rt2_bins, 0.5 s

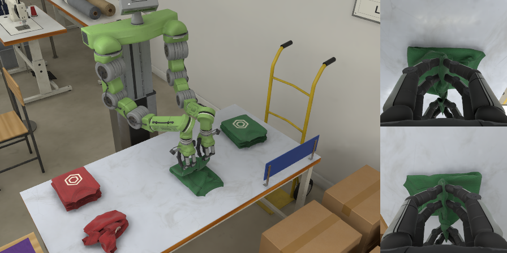R 519 -54 106, 0 0 -100, -100 0 0, 1, tips 18 -8 146, 18 9 147, -18 10 147, -18 -8 145. L 519 66 105, 0 0 -100, 100 -1 0, 2, tips 18 5 145, 18 -13 146, -18 -11 147, -18 7 145. Base. Camera 1675 -876 1322, -66 49 -57, 59 80 -1

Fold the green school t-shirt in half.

0 165 129 91 128 164 128 255 128 128 128 128 128 128 128 128 128 128 128 128 164 128 92 129 164 128 255 128 128 128 128 128 128 128 128 128 128 128 128 128 128 128
